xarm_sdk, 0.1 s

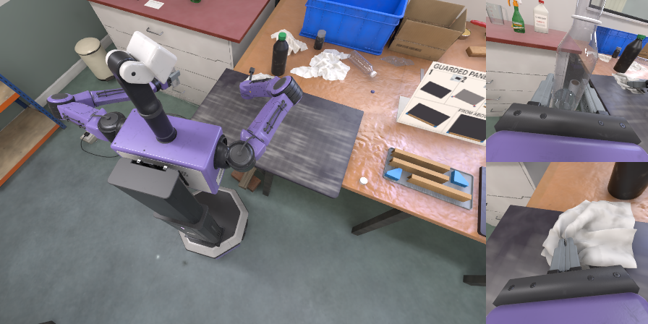R 667 -115 855, 76 17 -63, 22 -98 1, 3. L 566 283 964, 94 -31 -14, -31 -95 0, 50. Base. Camera -270 -372 1823, 42 15 -90, 27 -96 -4
right.set_servo_cartesian([667.3, -115.4, 854.8, 179.4, -50.8, 13.1])
right.set_gripper_position(28)
left.set_servo_cartesian([566.5, 282.9, 963.6, -178.5, -81.9, -19.8])
left.set_gripper_position(451)
base.move(0.0, 0.0, 0.0)

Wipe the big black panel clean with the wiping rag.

right.set_servo_cartesian([681.0, -32.4, 850.4, 180.1, -52.6, 18.6])
right.set_gripper_position(0)
left.set_servo_cartesian([567.4, 283.0, 963.1, -178.7, -81.9, -19.7])
left.set_gripper_position(398)
base.move(0.1, 0.0, 0.0)
